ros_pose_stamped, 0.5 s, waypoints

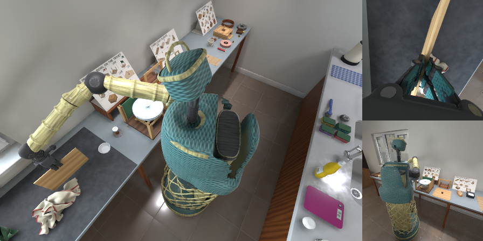R 833 230 202, 0 0 -100, -91 42 0, 6. Base. Camera 35 428 1237, 8 -55 -83, -98 -18 2
pose: {position: {x: 0.8331, y: 0.2301, z: 0.2023}, orientation: {x: -0.540, y: 0.841, z: -0.001, w: 0.001}}
gripper: {position: 0.0057}
base: {forward: 0.0000, left: 0.0000, turn_left: 0.000}

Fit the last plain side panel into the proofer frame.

pose: {position: {x: 0.7832, y: 0.1835, z: 0.3809}, orientation: {x: -0.293, y: 0.956, z: -0.002, w: 0.004}}
gripper: {position: 0.0000}
base: {forward: 0.0001, left: 0.0000, turn_left: 0.000}
